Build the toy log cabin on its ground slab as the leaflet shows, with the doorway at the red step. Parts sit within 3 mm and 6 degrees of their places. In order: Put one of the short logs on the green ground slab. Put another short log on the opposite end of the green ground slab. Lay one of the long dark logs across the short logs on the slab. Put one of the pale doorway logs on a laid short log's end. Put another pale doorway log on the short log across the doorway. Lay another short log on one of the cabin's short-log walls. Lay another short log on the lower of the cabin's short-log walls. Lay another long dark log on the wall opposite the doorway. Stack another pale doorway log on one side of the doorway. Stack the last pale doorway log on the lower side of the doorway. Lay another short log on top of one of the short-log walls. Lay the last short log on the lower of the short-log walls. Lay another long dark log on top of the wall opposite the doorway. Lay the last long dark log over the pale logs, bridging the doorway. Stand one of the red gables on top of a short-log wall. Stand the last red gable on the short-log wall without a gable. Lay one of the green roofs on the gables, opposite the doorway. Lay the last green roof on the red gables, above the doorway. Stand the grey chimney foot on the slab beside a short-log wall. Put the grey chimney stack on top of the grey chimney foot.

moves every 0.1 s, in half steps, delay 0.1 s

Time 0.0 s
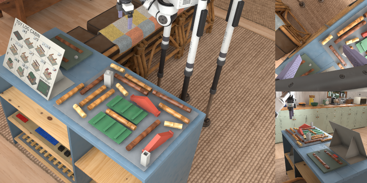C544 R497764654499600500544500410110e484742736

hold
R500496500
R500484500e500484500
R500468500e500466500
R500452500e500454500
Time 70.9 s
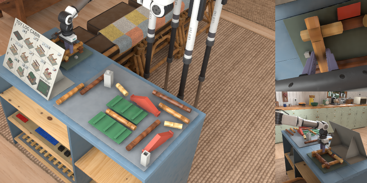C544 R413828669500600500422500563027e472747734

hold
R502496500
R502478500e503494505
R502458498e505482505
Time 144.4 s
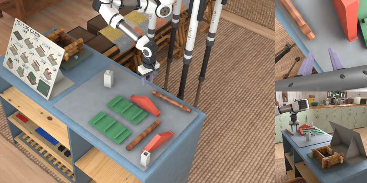C544 R533822594500600501419500441040e469735650

R600510438500474500500
R600510440500476500500
R600510440498476498500
R597510442498478498500
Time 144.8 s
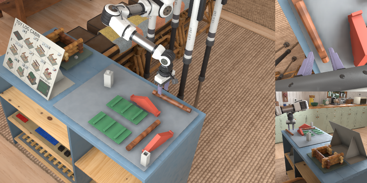C544 R556824579499600500433500426040e486741624

R579512453500482500500
R557514467500486500500
R527508482
hold
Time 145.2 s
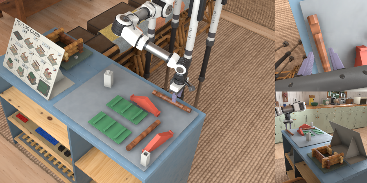C544 R570826571500600501442500419040e496744615

R500500500498500500500
hold
hold
R500526500
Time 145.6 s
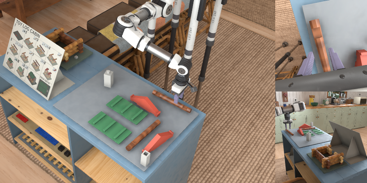C544 R572827570500600500443500418040e496744614

R500550500
R500554500
R502538500
R500520500
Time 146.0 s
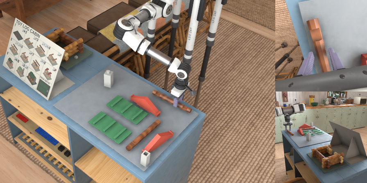C544 R571834570500600500443500418040e497748613

R500506500
hold
R500500500500500500460
hold
hold
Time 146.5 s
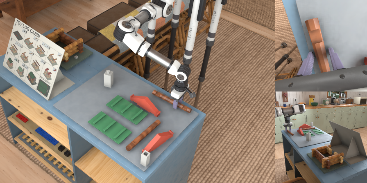C544 R572837570500600500443500418040e497750613

hold
hold
hold
R500498500
R500488500
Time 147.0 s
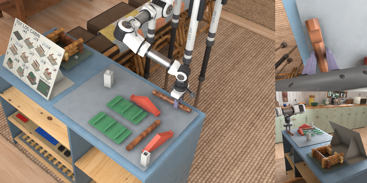C544 R572837570500600500443500418025e497750613

R500476500
R500458500
R500450500
R500456500
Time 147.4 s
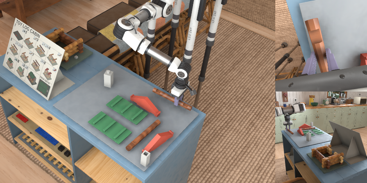C544 R572831570500600500443500418025e497747614

R500470500
R498486500
hold
hold
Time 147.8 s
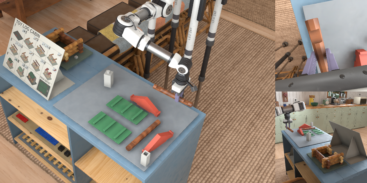C544 R571825570500600500443500418025e496743614

R482498511
R461494526
R434490541
R415486554
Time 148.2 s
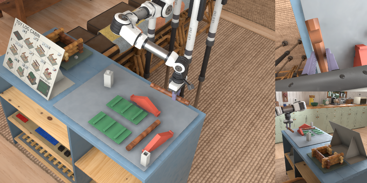C544 R566825573500600500443500418025e493743617

R404486560500502500500
R404486562
R404488562
R404488562e435490604
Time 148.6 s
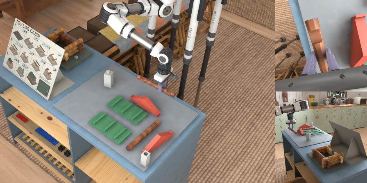C544 R547822586500600499442499419025e478738634

R403486564502502500500e442488612
R405486565e449482619
R405488565500502500500
R405488565
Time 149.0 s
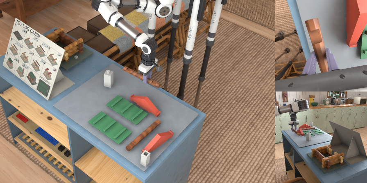C544 R527820600500600500441500419025e466735657

R405486565
R407486565
R407488567500502500500
R407488567
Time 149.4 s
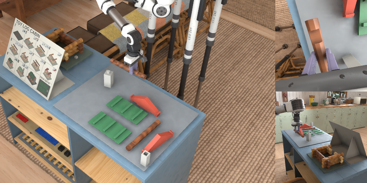C544 R508817614500600500441500419025e462732684

R407488567
R407486567
R407486567500502502500
R407486567
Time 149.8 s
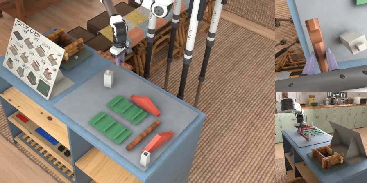C544 R489814628501600500440500420025e465730709

R409488569
R409488569502502500500
R409488569
R409488569500502500500
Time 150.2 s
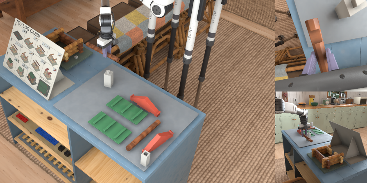C544 R470812643500600500439500421025e473729729

R411492570
R411496570
R410498572500502502500
R410498574
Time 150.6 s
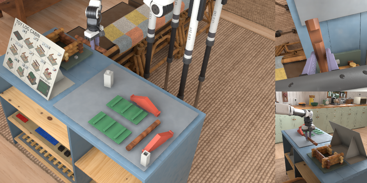C544 R452810658501600500439500421025e480731740

R410500574
R410500572502502500500
R412500572
R414500572
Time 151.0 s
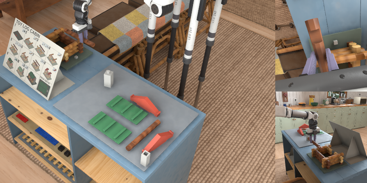C544 R433810674501600500438500422025e484734746

R419502569500502502500
R426506562
R448518544
R472528523
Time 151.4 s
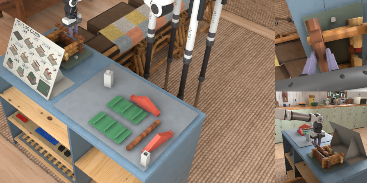C544 R418810688500600500437500423025e484737748

R488522508
hold
hold
hold
R500508500
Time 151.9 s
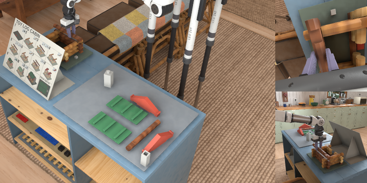C544 R415814690500600500437500422025e483740747

R498514500
R498516500
R500514498
R500514498
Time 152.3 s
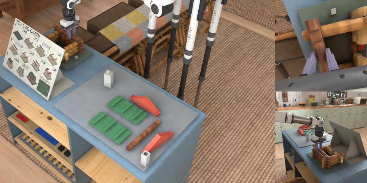C544 R415817690500600500437500422025e483741747

R500514500
hold
hold
hold
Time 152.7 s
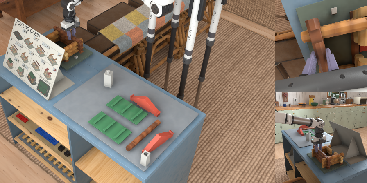C544 R415818690499600501437500422025e483742747

R500504500498500498512
hold
hold
hold
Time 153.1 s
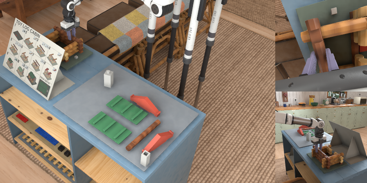C544 R415818690500600500437500422025e482742747

hold
hold
R502486500
R500464500
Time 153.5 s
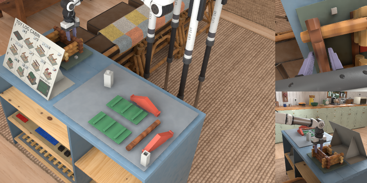C544 R415819690500600500437500422037e482742747

R505448495
R513446484500496500500
R527458462500490500503
R546476435500482500500
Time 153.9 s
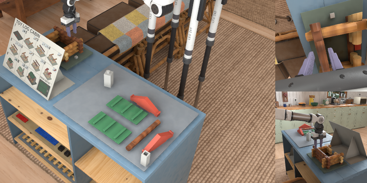C544 R417809688500600500438500421037e484738747

R560490415500476500500
R567496406500474500500
R570498405500474500500
R570498405500474500500
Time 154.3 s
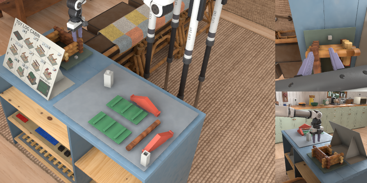C544 R429807670500600500452500412040e481734743

R568498404500474500500
R570498405500474500500
R570498405500476498500
R570498405498474498500
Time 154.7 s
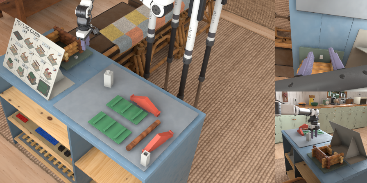C544 R443807650499600500469500405040e475733734

R570498405498474500500
R570498405500474500500
R568498402500474500500
R570498403500474500500
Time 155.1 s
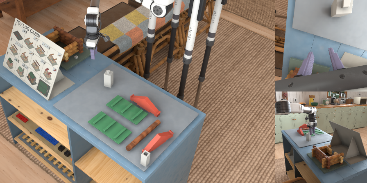C544 R457806629500600501487501401040e468733720

R570498405498474500500
R570498405498474500500
R570500405500474498500
R570502405500474500500
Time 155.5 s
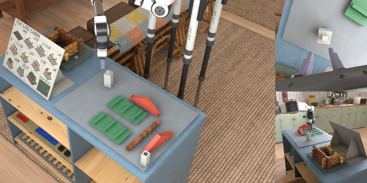C544 R471806609500600500506500400040e462733701

R568506404500474500500
R568514404498474500500
R570520405498474500500
R569524407500476500500
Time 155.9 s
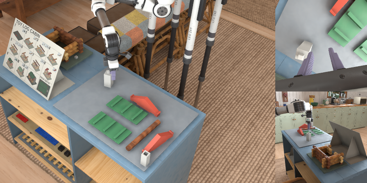C544 R485808589500600500525500403040e461735678

R567524406500476500500
R567526406498474500500
R567526408498474500500
R569526409498474500500
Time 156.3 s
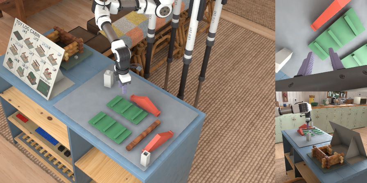C544 R499813569500600500542500409040e466740655

R567524406500476500500
R567526406500476500500
R567526406498474500500
R567526406498474500500
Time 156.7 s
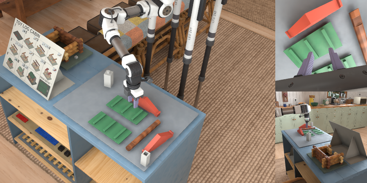C544 R512818549500600501557501418040e476746634

R567526406498476500500
R567528406498476500500
R559526417498478502500
R544524437498482502500
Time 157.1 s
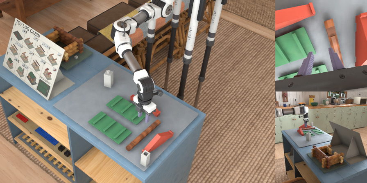C544 R526823530501600501571500429040e493752616

R525518462498490500500
R509510483498496500500
hold
hold
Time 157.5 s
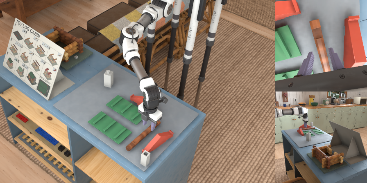C544 R531826523500600501575500434040e504756608

hold
hold
R500524498
R500546498
R502552500
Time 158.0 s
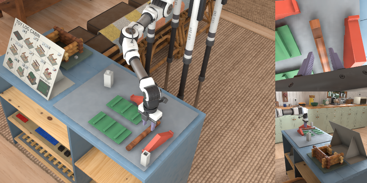C544 R531827523500600500575500434040e504757608

R500540500
R500520500
hold
hold
